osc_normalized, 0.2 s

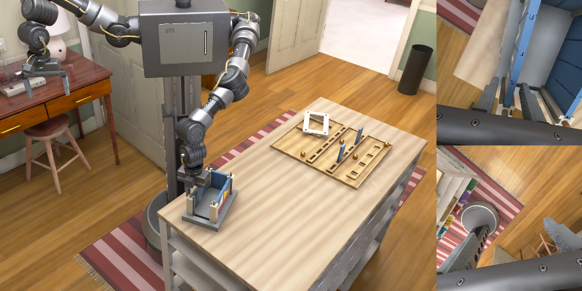R 344 -506 445, 0 0 -100, 0 -100 0, 110. L 569 -31 98, 0 0 -100, 53 85 0, 35. Base. Camera 1616 -162 1141, -78 16 -61, 18 98 3

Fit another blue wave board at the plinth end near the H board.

[0.000, 0.000, 0.000, 0.000, 0.000, 0.000, -1.00, -0.006, 0.036, 0.150, 0.000, 0.000, 0.000, 0.36, 0.000, 0.000, 0.000]
